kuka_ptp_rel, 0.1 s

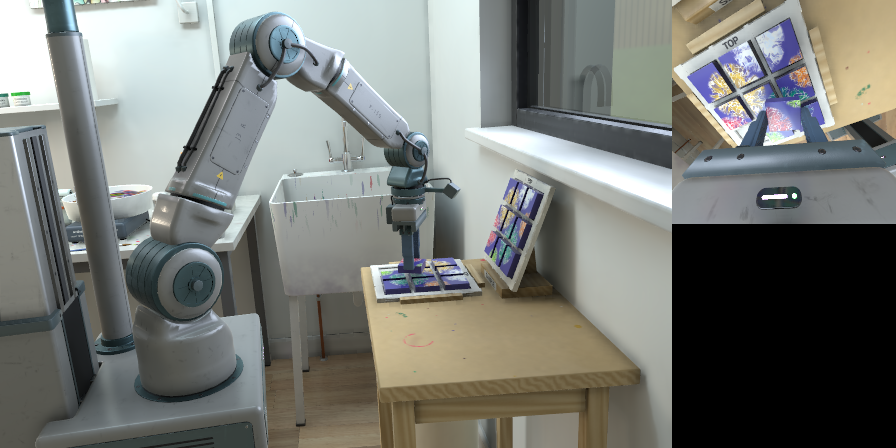R joints -34 27 -4 103 2 49 56, 487 255 61, 0 0 -100, -45 -89 0, 47. Torso joints 434. Camera 201 -848 434, 12 96 -25, 99 -14 -8

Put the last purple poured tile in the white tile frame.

PTP_REL {A1 -2.41, A2 0.27, A3 -1.62, A4 -0.31, A5 1.22, A6 -0.27, A7 8.27}
GRIP(42.1)
